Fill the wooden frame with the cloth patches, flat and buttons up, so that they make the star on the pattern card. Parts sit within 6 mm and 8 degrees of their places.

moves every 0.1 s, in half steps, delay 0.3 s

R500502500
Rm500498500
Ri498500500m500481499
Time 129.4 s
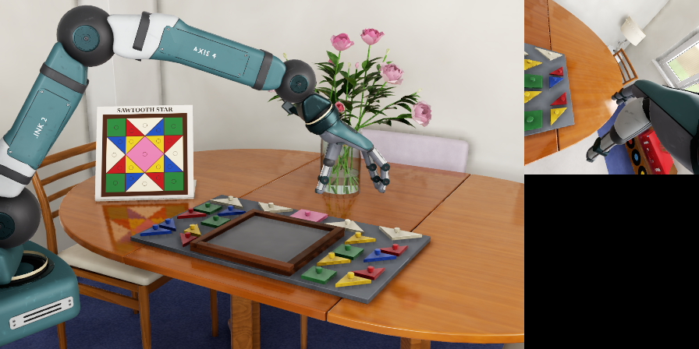C516 R541586540500600500599500517096t515488623i521606624m504606625e429515516

Ri496500500m500456485
Ri495500500m501445462
Rm502459456
Ri498500500
Rm501496487
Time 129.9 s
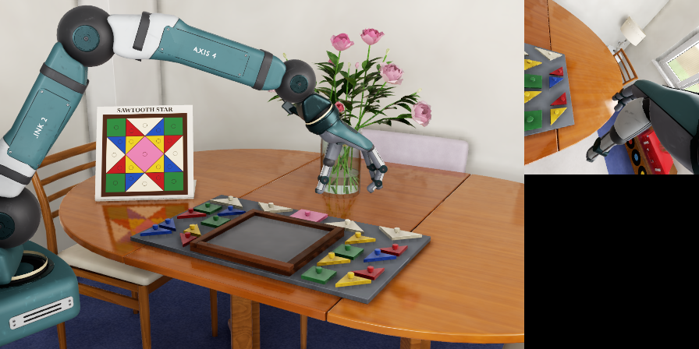C516 R541586540500600500599500517081t515488623i518606624m504562609e429515516

Rm501499493
Rm500500495
R500500500
R500492500e498488500
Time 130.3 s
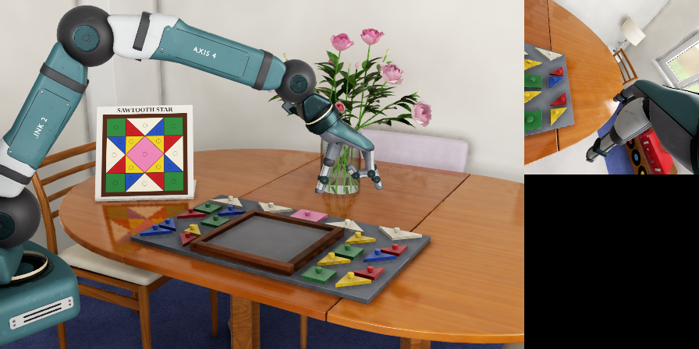C516 R541586540500600500599500517072t515488623i516605624m506544578e429515516

R500482500e498478500
R500472500e498466500
R500464500e498460500
R500454500e496454499
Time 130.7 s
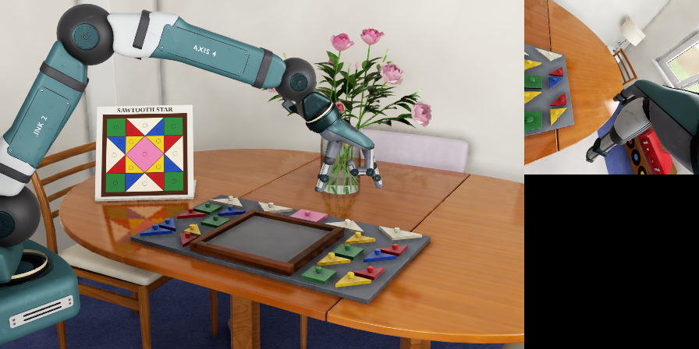C516 R541584540500600500599500517072t515488623i516605624m506544574e429512516

R500446500e496454499
R500450500e496454499
R498456500e498454500
R498460500e498454500
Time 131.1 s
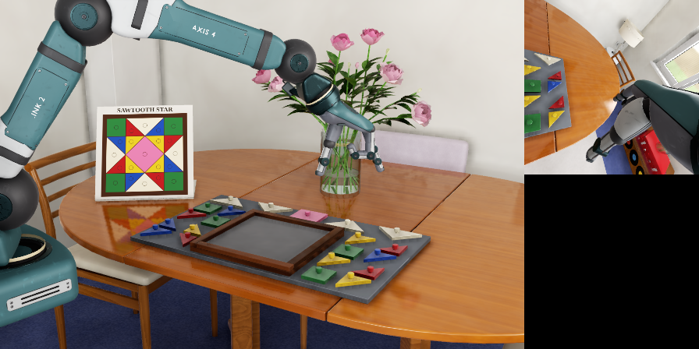C516 R541574540500600500599500517072t515488623i516605624m506544574e429504516

R500458500e498454500
R500456500e498454500
R500460500e498454500
R500460500e498456500
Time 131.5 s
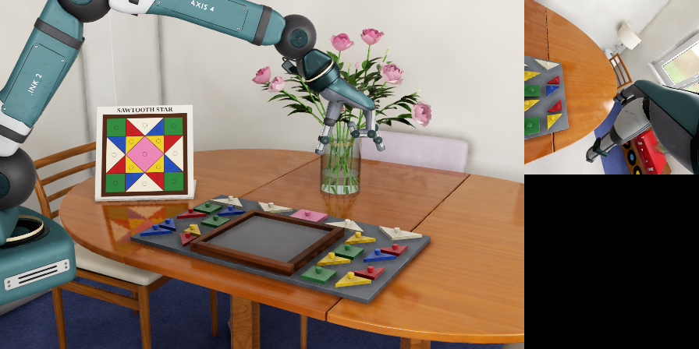C516 R541566540500600500599500517072t515488623i516605624m506544574e428497516

R500462500e498456500
R500458500e498456500
R500458500e498456500
R500460500e498456500
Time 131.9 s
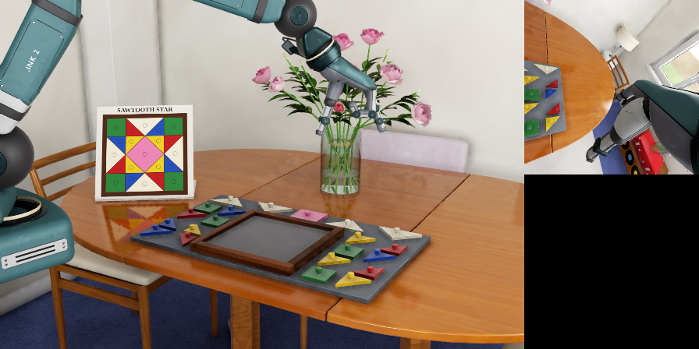C516 R541556540500600500599500517072t515488623i516605624m506544574e428485516

R500460500e498456500
R500460500e498456500
R500458500e498456500
R500460500e498456500
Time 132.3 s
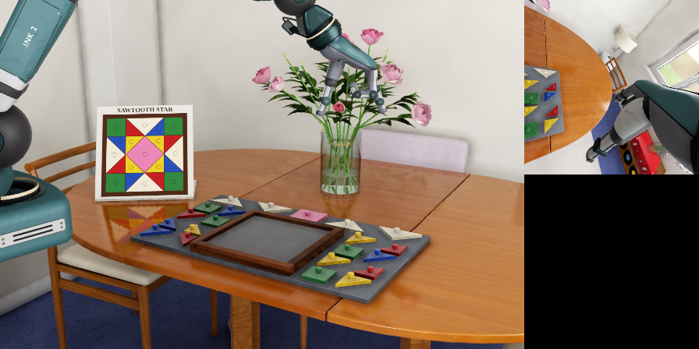C516 R541547540500600500599500517072t515488623i516605624m506544574e429476516

R500460500e498456500
R500460500e498456500
R500460500e498456500
R500462500e498456500
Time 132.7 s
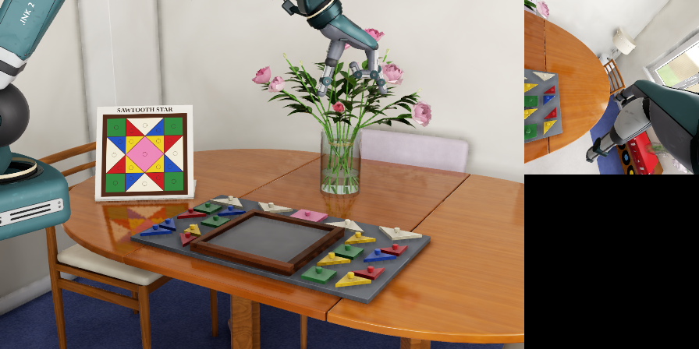C516 R541538540500600500599500517072t515488623i516605624m506544574e429467516

R500468498e500456500
R500476498e500462500
R500488500e498478500
hold
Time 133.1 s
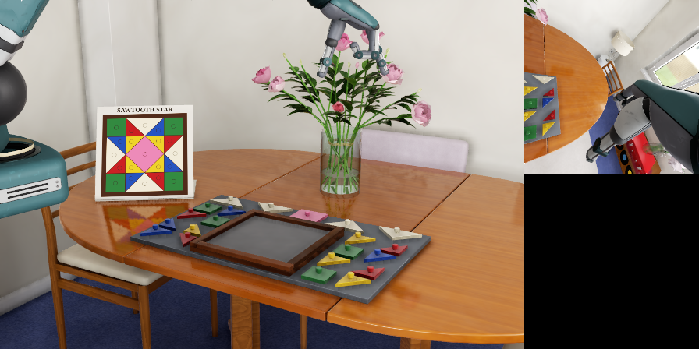C516 R541529540500600500599500517072t515488623i516605624m506544574e429458516

hold
hold
hold
R500500500
B502500500
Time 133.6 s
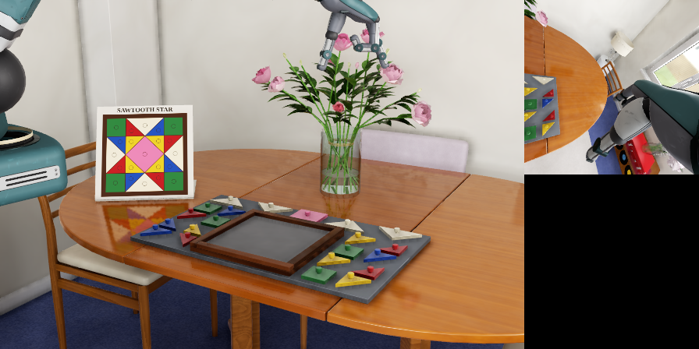C516 R541528540500600500599500517072t515488623i516605624m506544574e429456516

B510500501
B524500503
B538500505
B549500507
B558501508
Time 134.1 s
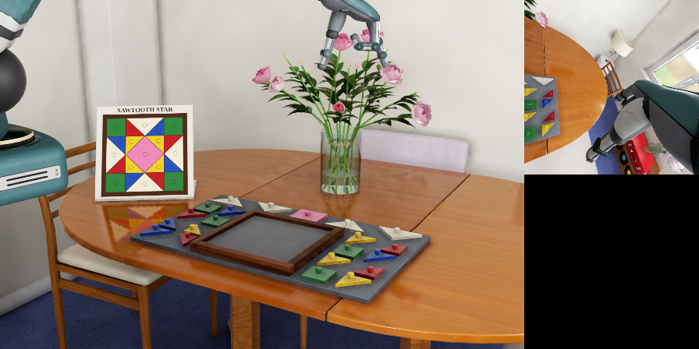C516 R543527541500600501599500517072t515488623i516605624m506544574e432456520

B563501509
B564501508
B561500507
B556500507
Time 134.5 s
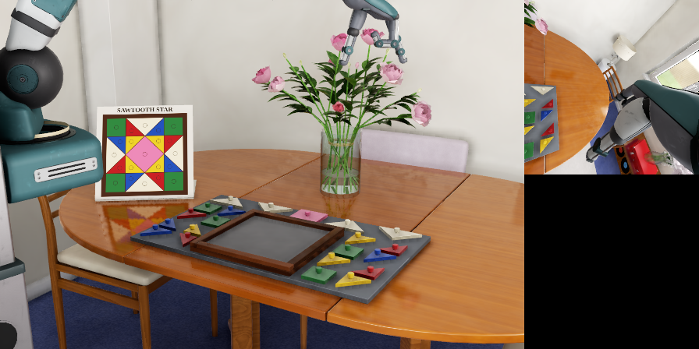C516 R557527560500600500598500519072t515488623i516605624m506544574e448456537

B547500507
B535500506
B521500503
hold
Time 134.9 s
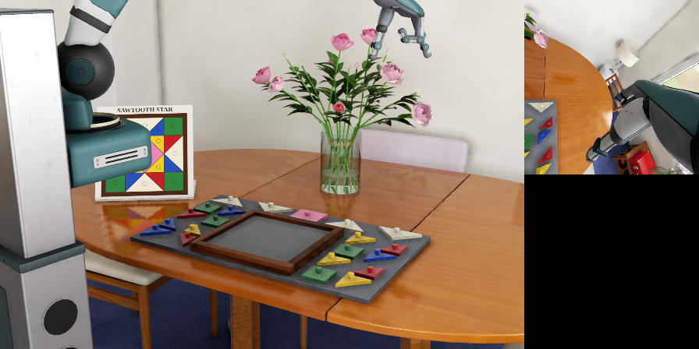C516 R574528581500600500598500521072t515488623i516605624m506544574e463456555

hold
hold
hold
hold
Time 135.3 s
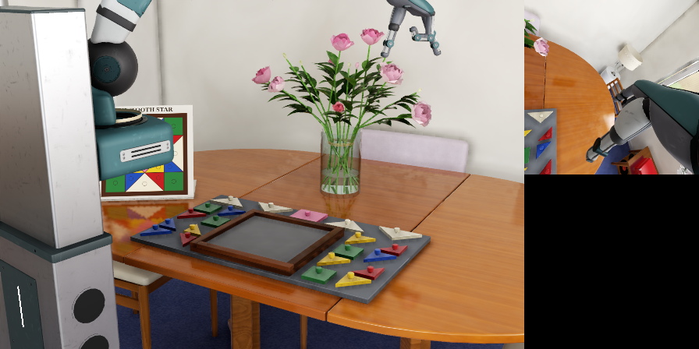C516 R578528588500600500598500522072t515488623i516605624m506544574e467456559

hold
hold
hold
hold
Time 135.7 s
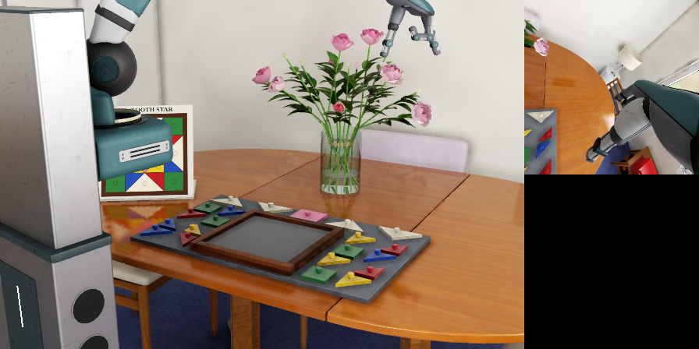C516 R578528588500600500598500522072t515488623i516605624m506544574e467456559

R500528500t500509501i499491501
R498558500t500512501i499489501
R497594508500498500500t500514501i500486501
R494614519500496500500t500512500i500487500
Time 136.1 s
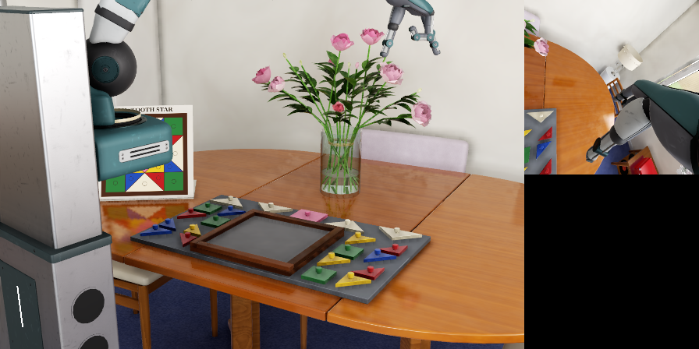C516 R578528588500600500598500522071t515488623i516605624m506544574e467456559

R485622538500492500500t500513500i500487500
R478616558500488500500t500513500i500488500
R470608575500484500500t500512500i500488500
R465600585500484500500t500510500i500488500
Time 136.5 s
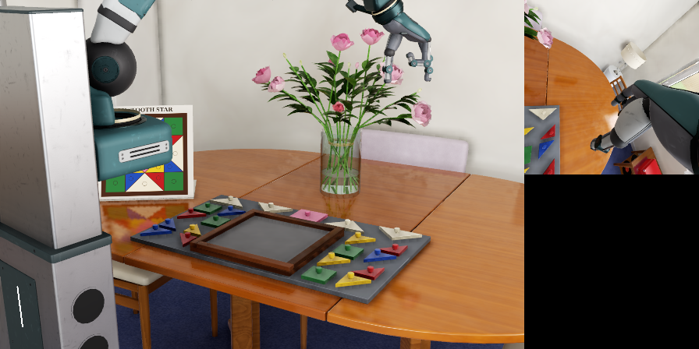C516 R577547591500600500597500524046t515505624i515587625m506544574e473460561

R464594594500482500500t500509500i500488500
R463590598500480500500t500509500i500495500
R461588598500480500500t500508500i500495500
R461588598500482500500t500501499i500496499
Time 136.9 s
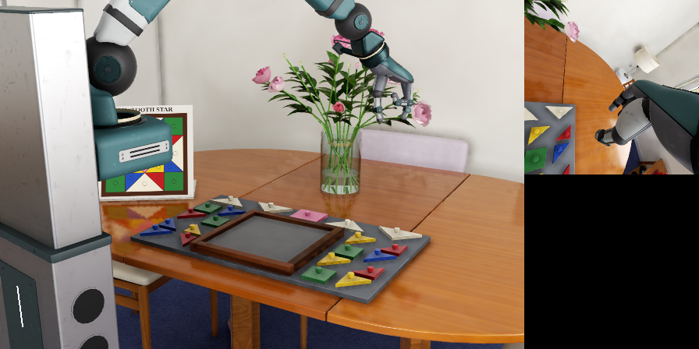C516 R571569606499600500594501534024t515519624i515572625m506544574e480467570

R463592596502482500500t500504499i501491499m500500497
R464598592502482500500t500501500i500499500m501500500
R467604583500484500500t500505499i500497499m500500499
R469610573500486500500t500501501i499503501m500500502
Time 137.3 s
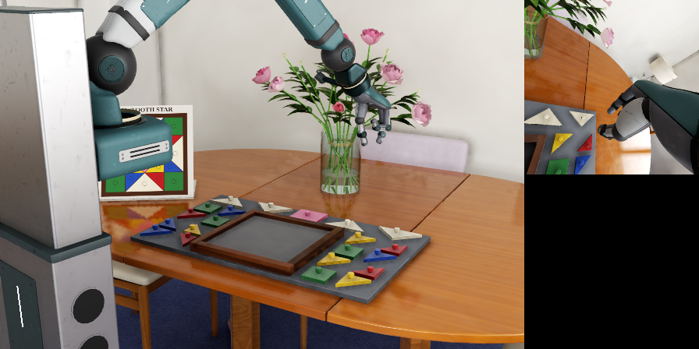C516 R564587626499600499588501547014t515526624i515566625m506544574e485476581

R477620556502490500500t500501500i500498500m500500501
R485626538502494498500t500503499i500495499m500500498
R491616521t500499500i500501500m500500501
R495598509t500499501m500500501
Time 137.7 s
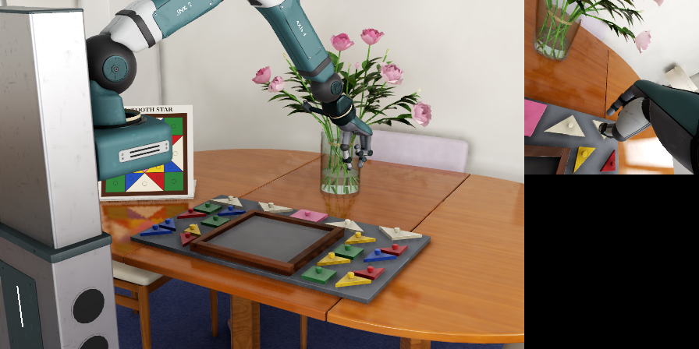C516 R557609642499600498582502557010t515529624i515564625m506543574e490492592

R498572502500500500500
R500548500
R500524500
hold
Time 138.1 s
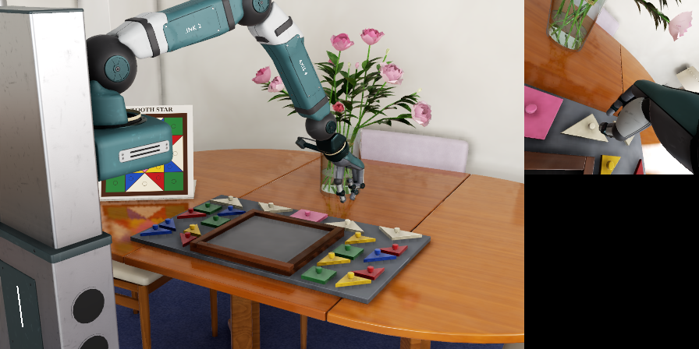C516 R556631645499600499581501558010t515528624i515564625m506543574e494509597

hold
R502522500
R502542500502500498500
R500544500
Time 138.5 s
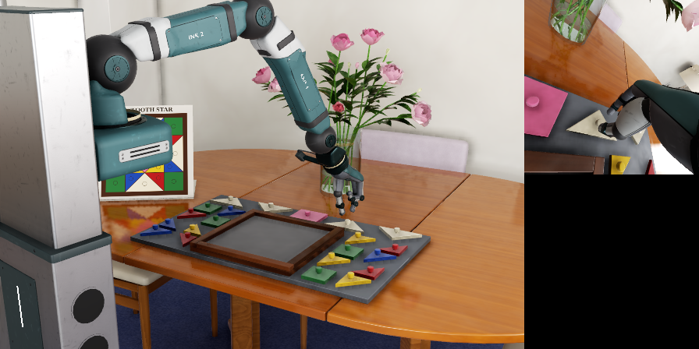C516 R556636645499600499581501558011t515528625i515565625m506544574e495511598

R500530500
R500522500
R502518500
R500516498
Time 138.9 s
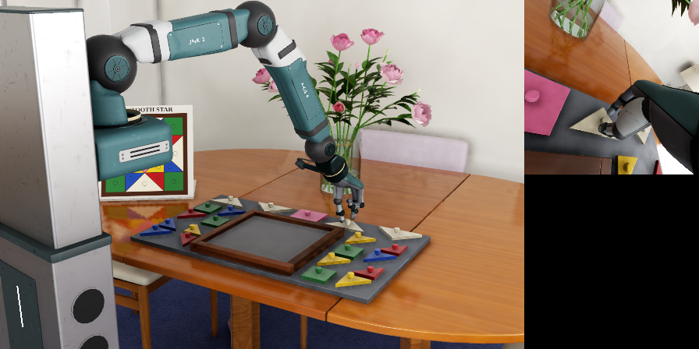C516 R556642646500600499581500558011t515528625i515565625m506544574e496517598

R500516498t500501499
hold
hold
R498508498t500506500i500496500
R497502496t500505500
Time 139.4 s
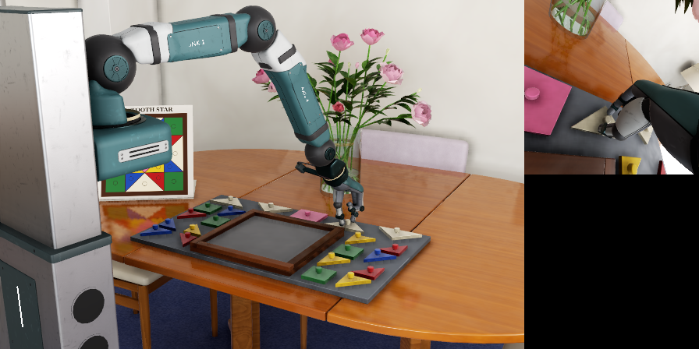C516 R556643646500600500581500558012t515527624i515564625m506544574e496518598

R498502498t500505500
R498502498t500504500i501495500
Rt500504500i501496500
Rt500504500i500499500
Rt500502499i500497499
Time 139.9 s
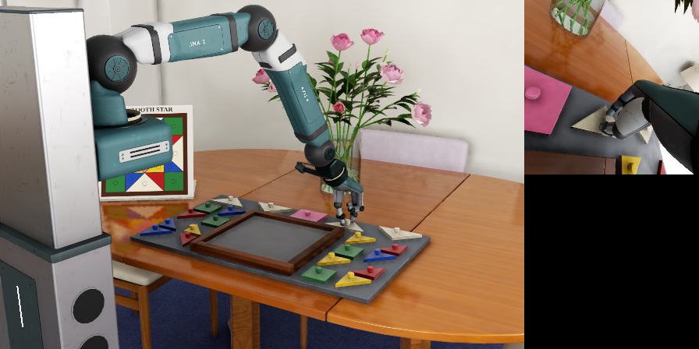C516 R556643645500600500581500558005t515532624i515561625m506544574e496518598

Rt500506498i500493498m500500497
Rt500505498i501493498
Rt500506498i501493498m500500497
Rm500500497
R500504500m500500497
Rm500500497
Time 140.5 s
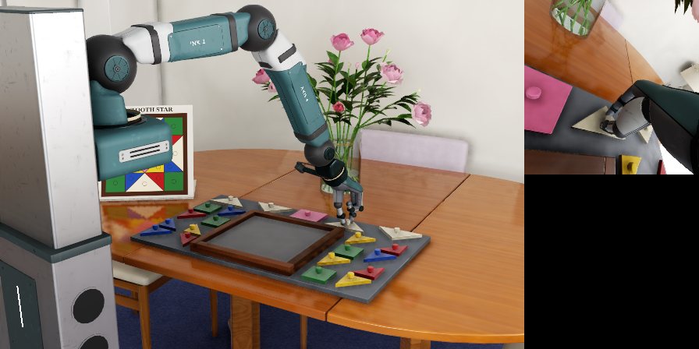C516 R556643645500600500581500558003t515534624i516559625m507544572e496517598

hold
Rm500500497
hold
R500490498
R497466496m500501498
R478448485
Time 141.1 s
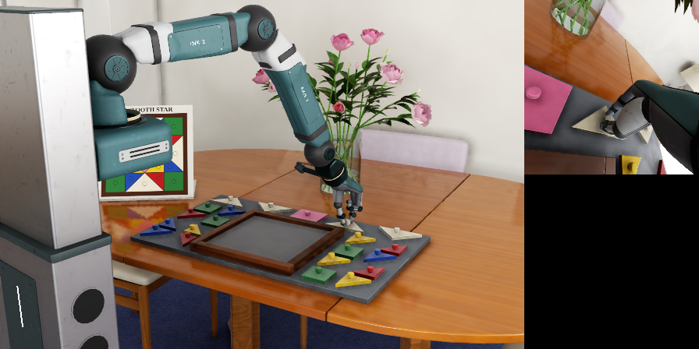C516 R556643645500600500581500558003t515534624i516559625m507544567e496518598

R445444463
R416456443
R400472431
R393488426
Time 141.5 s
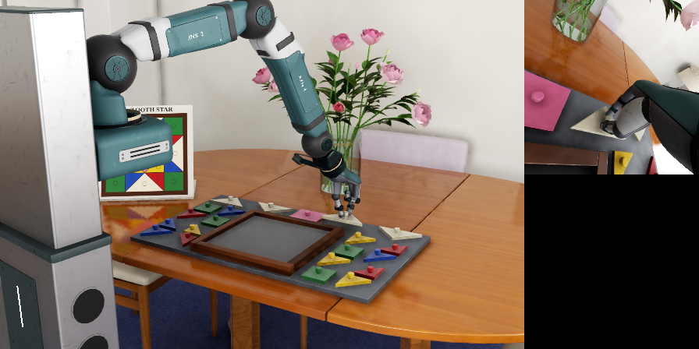C516 R551634642501600500581500558003t515534624i516559625m507545565e494506597

R391496426
R391500426
R391502426
R389506426500500502500
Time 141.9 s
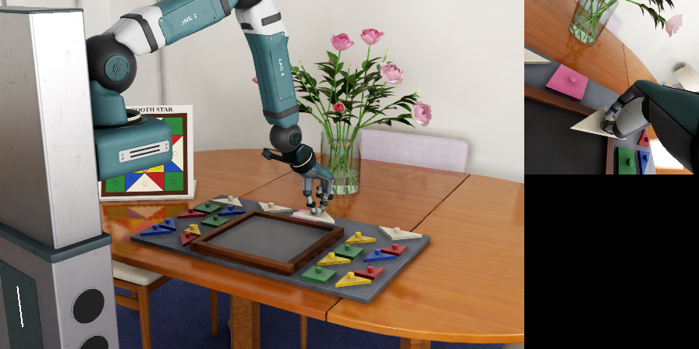C516 R529629627501600500581499558003t515534624i516559625m507545565e489493594

R391510426
R396520429
R407532436
R431544453
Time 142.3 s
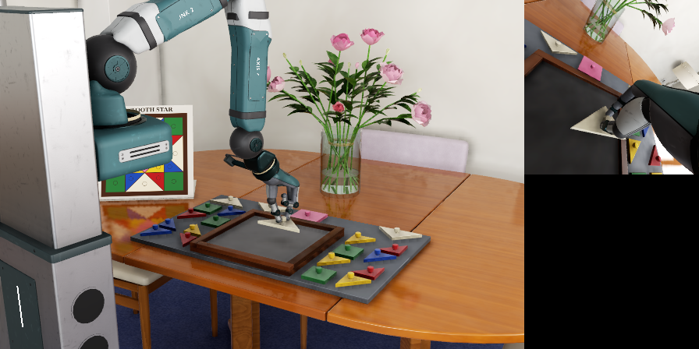C516 R507630612500600501581499558003t515534624i516559625m507545565e488491594

R462552475
R485546490500500502500
R496526499
hold
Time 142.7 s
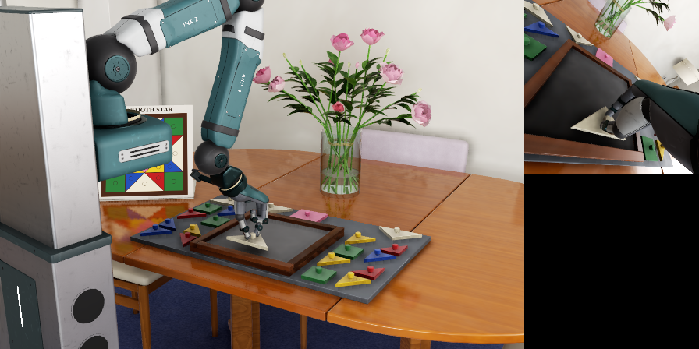C516 R493636602500600501581500559003t515534624i516559625m507545565e491498596

hold
hold
hold
R500506500t502507498
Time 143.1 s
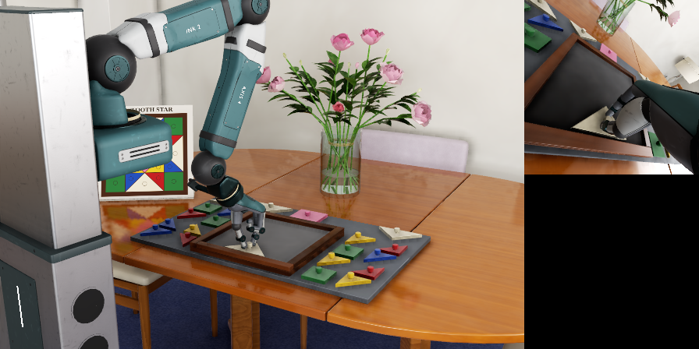C516 R492640602500600501581500558003t515534624i516558625m507545565e493505598

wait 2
R500504498
R497502496
R495502497
R495502495500500500500t501505499i501495499
R497504496t500502500i500498500
R500506498t500499500i500501500
Rt500497500i500503500
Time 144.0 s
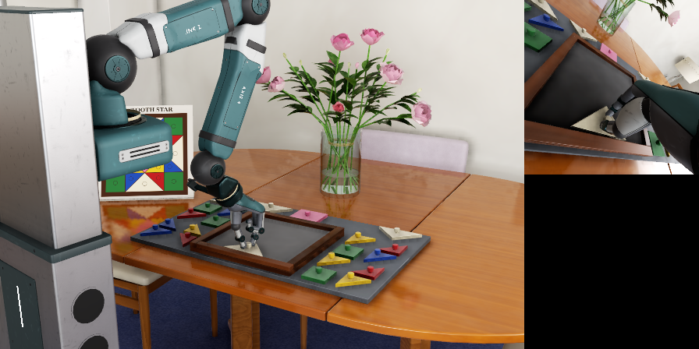C516 R491640601500600501581500558003t516534624i516559625m507545565e493505598

Rt500496500i500505500
Ri499504500
Ri499504500
R502502498t500498500
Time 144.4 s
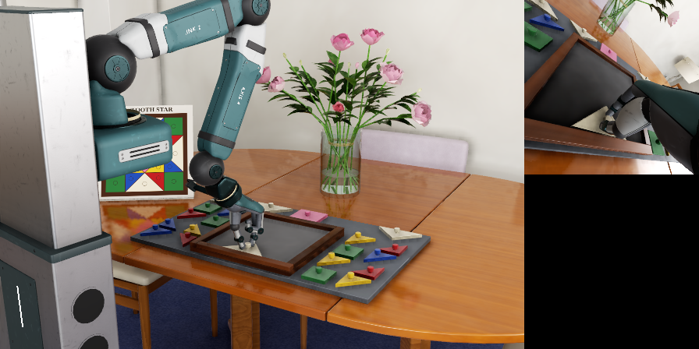C516 R491640601500600501581500558005t516532624i516560625m507545565e493505598

R505482495i499503501
R515462490498504500500
R544458468498514498500i500501500m500499503
R577466445498524498500m500499504
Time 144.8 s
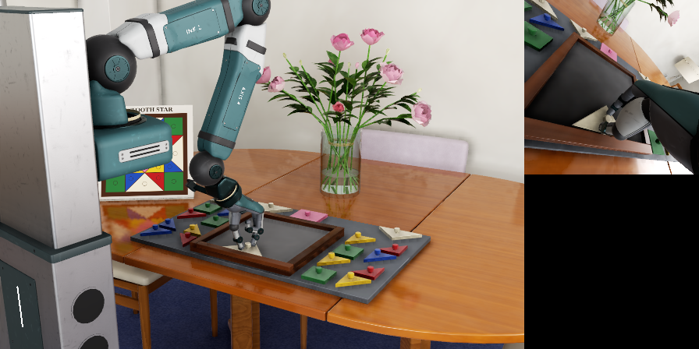C516 R491639600500600500581500558010t516529624i515564625m507545565e493504597

R598480430496530499500
R603492426496530499500m500498504
R605502423496526499500m500498504
R603506424494524497500
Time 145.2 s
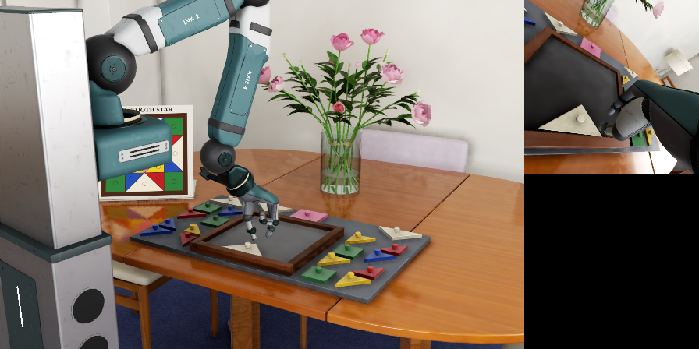C516 R504631591500600499589500546010t516529624i515565625m507544568e496493583

R592514431496520499500m500500502
R571520444496514499500
R544526464498508498500m499501501
R520528481m499501501
